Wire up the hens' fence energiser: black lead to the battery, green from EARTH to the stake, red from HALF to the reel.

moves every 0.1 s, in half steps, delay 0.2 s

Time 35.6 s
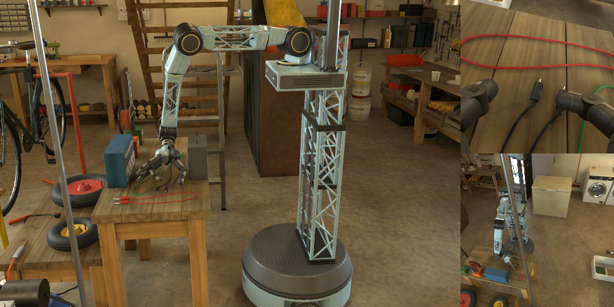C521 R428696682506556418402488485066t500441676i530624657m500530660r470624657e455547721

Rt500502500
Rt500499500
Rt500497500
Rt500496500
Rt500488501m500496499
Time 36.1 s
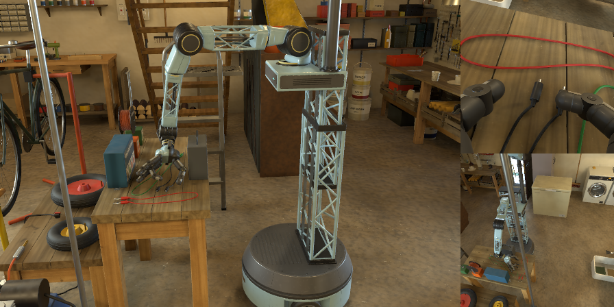C521 R428696682506556418402488485059t500448676i530624657m500530660r470624657e455547721

Rt500504501i500497503m500483493r500497503
Rt500521499i500495505m500472486r500495505
Rt500531496i500492506m500473484r500492506
Rt500526495i500492506m500484492r500492506
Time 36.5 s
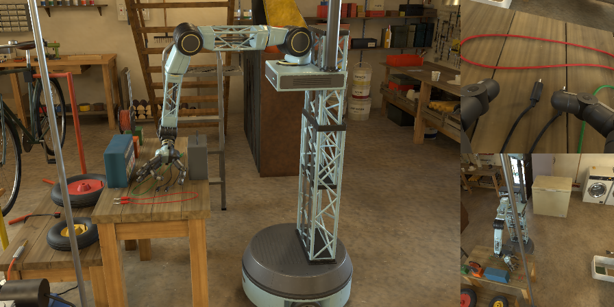C521 R428696682506556418402488485053t500444677i530623658m500520656r470623658e455547721

Rt500475500i500505496m500525512r500505496
Rt500475501i500508494m500528515r500508494
Rt500493493i500507494m500527511r500507494
Rt500513484
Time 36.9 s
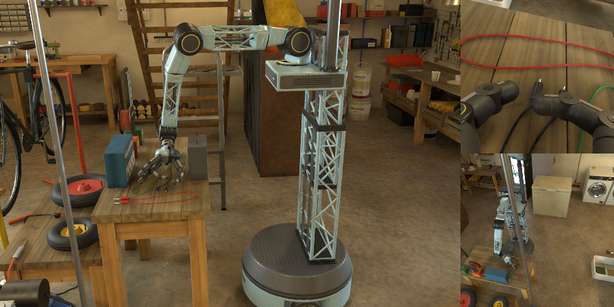C521 R428696682506556418402488485033t500457675i530621660m500513654r470621660e455547721

Rt500515486
Rt500509490
Rt500504494
Rt500502497
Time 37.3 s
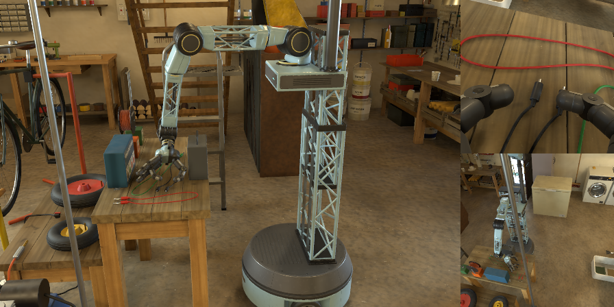C521 R428696682506556418402488485046t500462662i530624657m500531660r470624657e455547721

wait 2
R500504500497504501500t500498500m500499500
R500510500497506501500t500502500
R499512502499508502500
R498510499499508502500
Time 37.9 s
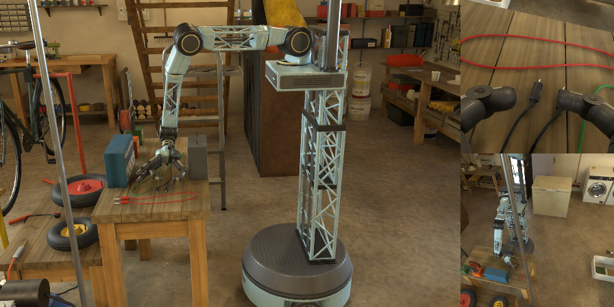C521 R428697682504556417402487487044t500465658i530625657m500531660r470625657e455548721

R498506499
hold
hold
hold
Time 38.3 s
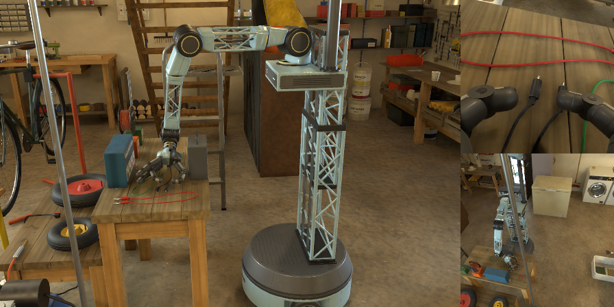C521 R427699682500555417401486491041t500467658i530625657m500531660r470625657e455549722

Rt500502500m500499500
R501504496t500505500m500495500
R502508494
R503510493t500504500m500495500
R502508494500502500500t500503500m500495500
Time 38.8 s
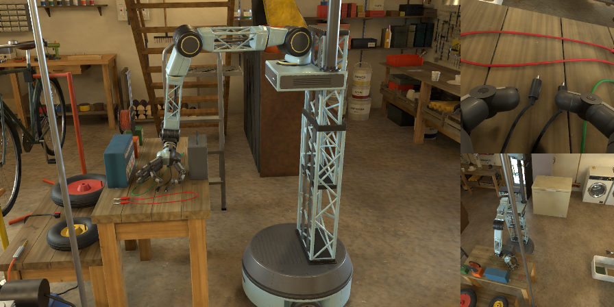C521 R427699682500555417401486491036t500470658i530625657m500528660r470625657e455550722

R502508494t500503500m500495500
R502508494t500503500
R502508494t500503500
R500508494t500501499i500499501m500497499r500499501
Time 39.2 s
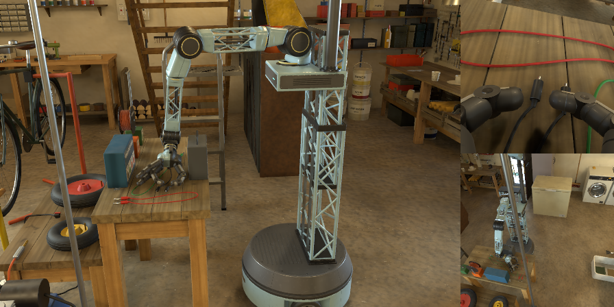C521 R428701681499555417401486492027t500473658i530625657m500523660r470625657e455551722

R500510496t500505497i500495504m500489496r500495504
R500510496t500502500i500501500m500500501r500501500
R500508496
R500508496t500499501m500506502
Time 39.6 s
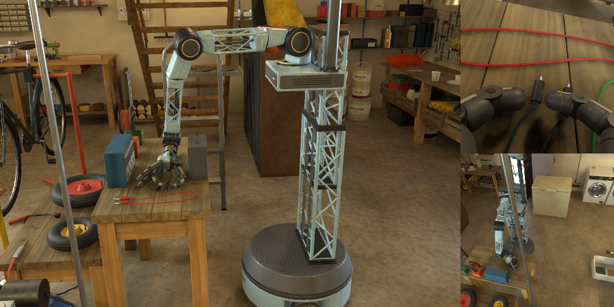C521 R428703679500555417401486492017t500476657i530622659m500516658r470622659e455553721

R500508496
R500500500
Rm500502501
Rm500502501
